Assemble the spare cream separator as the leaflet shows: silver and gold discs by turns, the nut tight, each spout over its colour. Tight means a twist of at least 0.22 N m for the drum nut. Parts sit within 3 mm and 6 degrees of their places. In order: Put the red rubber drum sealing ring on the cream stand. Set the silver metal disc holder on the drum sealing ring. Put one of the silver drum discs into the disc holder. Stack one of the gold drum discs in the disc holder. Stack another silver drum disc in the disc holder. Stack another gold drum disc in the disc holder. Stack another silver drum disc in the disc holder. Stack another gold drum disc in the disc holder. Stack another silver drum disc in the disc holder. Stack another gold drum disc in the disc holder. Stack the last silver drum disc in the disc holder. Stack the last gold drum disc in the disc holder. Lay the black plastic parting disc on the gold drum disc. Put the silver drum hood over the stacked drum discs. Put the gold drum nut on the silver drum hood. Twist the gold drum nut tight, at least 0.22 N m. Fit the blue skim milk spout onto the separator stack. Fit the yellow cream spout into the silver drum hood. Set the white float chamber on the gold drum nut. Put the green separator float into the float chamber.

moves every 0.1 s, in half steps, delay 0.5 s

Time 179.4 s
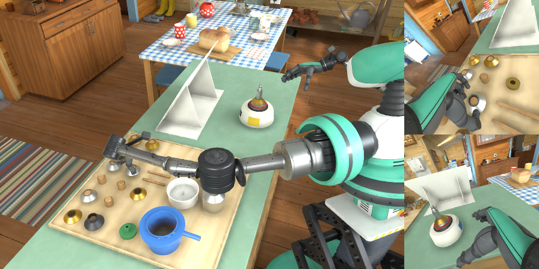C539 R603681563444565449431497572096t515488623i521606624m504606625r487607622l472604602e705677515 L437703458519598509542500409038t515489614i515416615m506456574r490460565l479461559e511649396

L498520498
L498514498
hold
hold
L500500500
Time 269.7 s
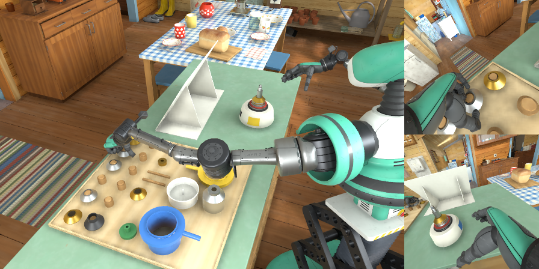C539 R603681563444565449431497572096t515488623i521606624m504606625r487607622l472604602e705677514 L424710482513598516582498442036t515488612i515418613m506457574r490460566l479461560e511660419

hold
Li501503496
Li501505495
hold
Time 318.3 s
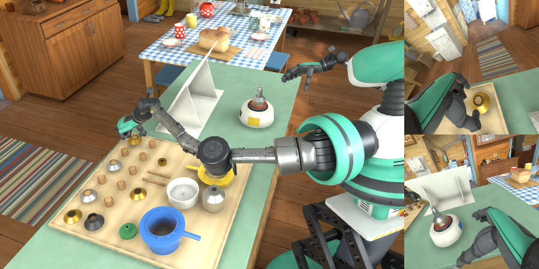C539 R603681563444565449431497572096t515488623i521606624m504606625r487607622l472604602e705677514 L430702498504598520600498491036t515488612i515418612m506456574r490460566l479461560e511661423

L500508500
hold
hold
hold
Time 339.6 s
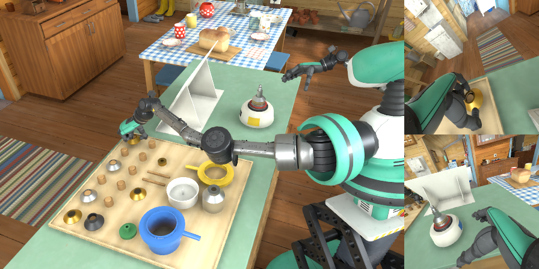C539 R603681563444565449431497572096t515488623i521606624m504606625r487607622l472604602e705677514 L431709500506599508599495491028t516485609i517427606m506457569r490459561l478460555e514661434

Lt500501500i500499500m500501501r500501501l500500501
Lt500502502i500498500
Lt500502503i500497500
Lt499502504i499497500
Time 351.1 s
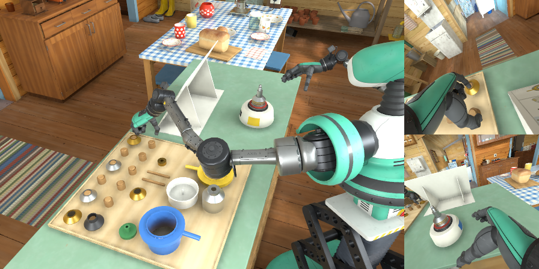C539 R602681563444565449431497572096t515488623i521606624m504606625r487607622l472604602e705677514 L444699500507599510599494491045t513495622i515412623m506457574r490460566l479461559e511660419

L465504492t502489486i501511485
L451506491t502490493i500504498
L451506491i501503501m500500498r500499498l500500498
L457506491t501500496i501502495m500500501r499500500l500500501
L465504492t500499494i500501493m500500501l500500501
L480502495i500500494r500500501l500500501
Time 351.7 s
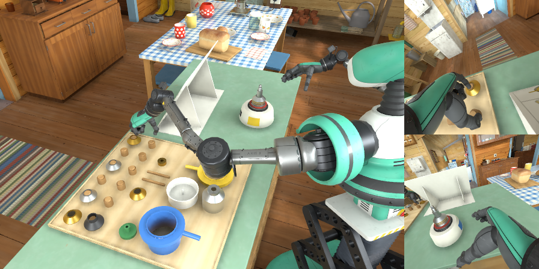C539 R603681563444565449431497572096t515488623i521606624m504606625r487607622l472604602e705677514 L442699499507599510599494491040t514492619i515417618m506457574r490460566l479461559e511660420

Lt500500499i500500499
L500500500t500497499i501504497m500500498r500500498l500500498
Lt500499499i500500499m501500500r500500499l501500500
Lt500500499i500500499m500500501r500500501
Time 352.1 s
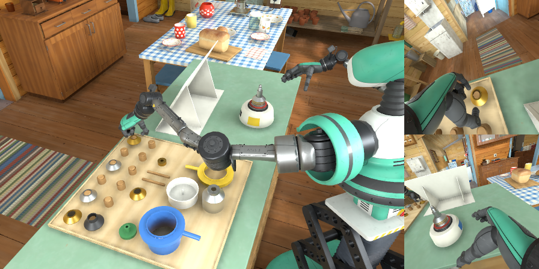C539 R602681563444565449431497572096t515488623i521606624m504606625r487607622l472604602e705677514 L433701498507599511599493491029t516484610i516423611m506457574r490460565l479461559e511659426

Lm500500501r500500501l500500501
hold
hold
Lt499505504i499495506
hold
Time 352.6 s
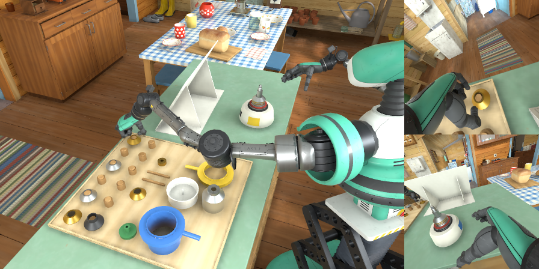C539 R603681563444565449431497572096t515488623i521606624m504606625r487607622l472604602e705677514 L431701497507599511599494491027t516482607i516424607m506457574r490460565l479461559e512659428

Lt499504504
hold
L498506504
L497518512
L497530516500500498500
L497538514
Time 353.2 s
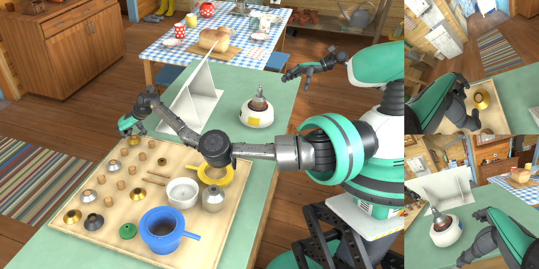C539 R602681563444565449431497572096t515488623i521606624m504606625r487607622l472604602e705677514 L431701497507599511599494491035t515487610i515418613m506457574r490460566l478461560e512659428

L498534506
L498526502
L500516500
L500510500
hold
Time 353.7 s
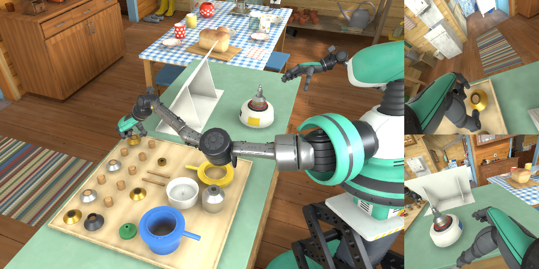C539 R603681563444565449431497572096t515488623i521606624m504606625r487607622l472604602e705677514 L431704499508599511599493491035t515488611i515418613m506457574r490460566l478461560e513660432

hold
hold
hold
Li501505495
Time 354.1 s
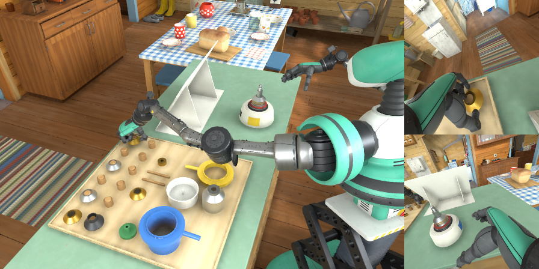C539 R602681563444565449431497572096t515488623i521606624m504606625r487607622l472604602e705677514 L430710500508599511599493491035t515488611i515418613m506457574r490460566l478461560e514661435

hold
Li501504496
Lt501495499i500501501
L502504500t501494499i500501502m500500499r500500498l501500499
Lt501493497i500503499m500500498l501500498
Lr500499498
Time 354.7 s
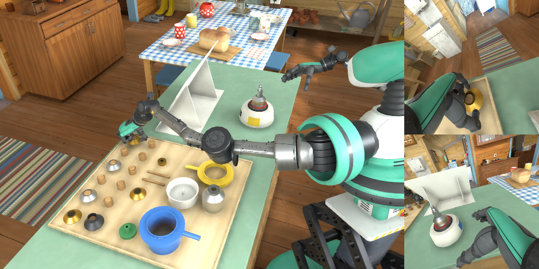C539 R603681563444565449431497572096t515488623i521606624m504606625r487607622l472604602e705677514 L430710500508599511599493491035t515488611i515420612m506456574r490460566l478461560e514661435

Lm500500498r500499498l500500498
hold
hold
hold
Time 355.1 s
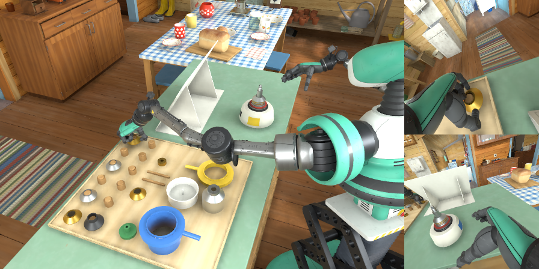C539 R603681563444565449431497572096t515488623i521606624m504606625r487607622l472604602e705677514 L430710500507599511599493491032t515487611i516422609m506456574r490460566l478461559e514661435

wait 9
L500500500
hold
L500498500
L500496498
L500494498
L500492500
L500492500t500494499i501505499m500500499r500500499l500499499
hold
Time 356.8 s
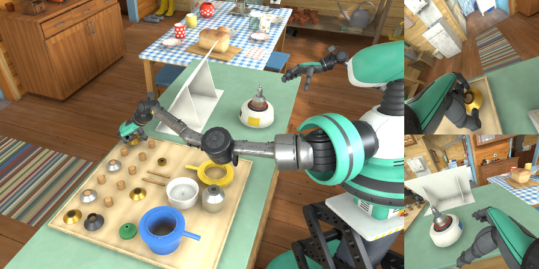C539 R603681563444565449431497572096t515488623i521606624m504606625r487607622l472604602e705677514 L430710500508599511599493491031t516486609i516422608m506456571r490459563l479461557e514661435

Lt500493499i501506499m500500498r500500499
hold
Lt500492498i501508498r500500499l501500499
L500496500
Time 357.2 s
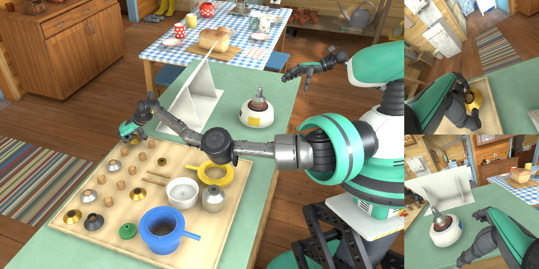C539 R602681563444565449431497572096t515488623i521606624m504606625r487607622l472604602e705677514 L430710500508599511599493491031t516485609i516422608m506456571r490459563l479461557e514661434

L502482500t500490498i501509498m500500499r500499499
L504464500
L517446491500504500500t501489498i502510497m500500498r500499499l500500499
L535436482502508500500
